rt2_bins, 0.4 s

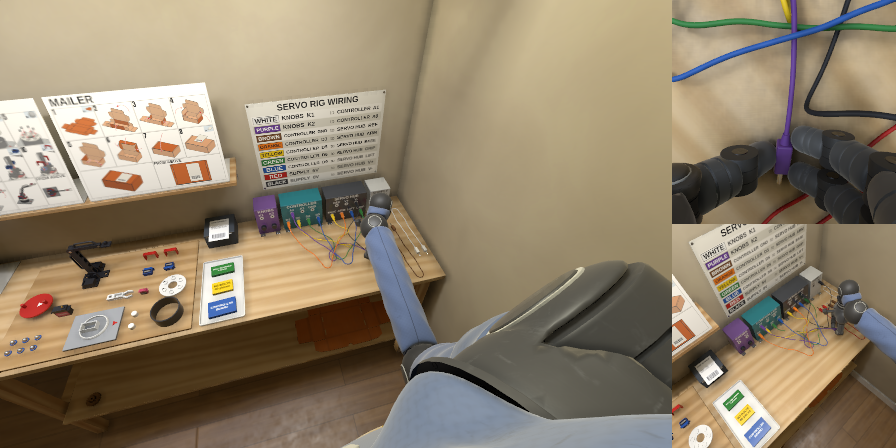R 666 -589 22, 0 0 -100, 45 -90 0, 9, tips 0 -17 176, 15 15 178, -15 14 178. Base. Head -34 45. Camera 123 -52 944, 59 -39 -71, -55 -83 0

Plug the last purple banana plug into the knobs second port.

0 128 128 128 128 128 128 221 128 126 128 128 130 128 128 129 128 128 128 128 128 128
